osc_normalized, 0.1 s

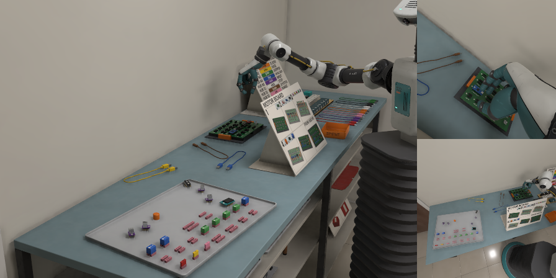R 462 -550 229, -2 18 -98, 82 -56 -11, 19, tips 15 30 124, 23 64 125, 6 64 125, -10 40 66, -21 39 59. Base. Camera 1197 1471 722, -25 -92 -31, -96 27 0

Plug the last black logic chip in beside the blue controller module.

[0.000, 0.000, 0.000, 0.000, 0.000, 0.000, 0.61, 0.000, 0.000, 0.000, 0.000, 0.000, 0.000, 0.000, 0.000, 0.000, 0.000, 0.000, 0.000, 0.000, 0.000, 0.000, 0.090, 0.141, 0.024]
